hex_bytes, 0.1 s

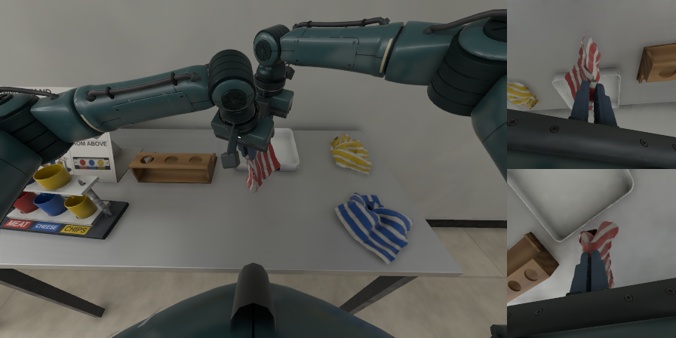R 31 285 458, -3 99 12, 92 8 -39, 3. L -11 282 359, 9 91 40, -92 -8 38, 9. Base. Head 0 43. Camera 479, 0 68 73, 100 0 0

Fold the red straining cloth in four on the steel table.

8498247F183283A8B4F277C682981B7FC7CF8C5F14800800800800800
